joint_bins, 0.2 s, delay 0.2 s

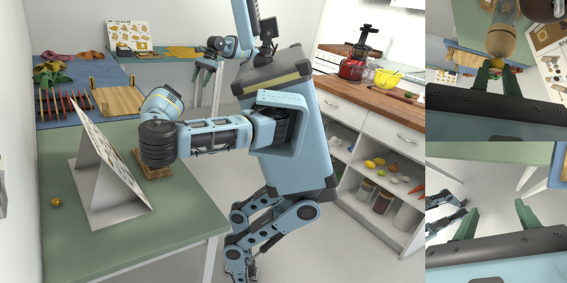R joints 142 87 -98 127 -69 75 -19, 404 -324 241, 25 42 -87, 86 -51 0, 66. L joints 115 41 -89 122 -127 58 52, 525 52 180, 56 -46 -69, 64 77 0, 23. Torso joints 403. Base. Camera 129 1024 678, 11 -87 -49, -98 -18 11

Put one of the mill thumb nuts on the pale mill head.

128 128 128 128 128 128 128 153 128 129 128 128 129 126 125 0 128 128 128 128
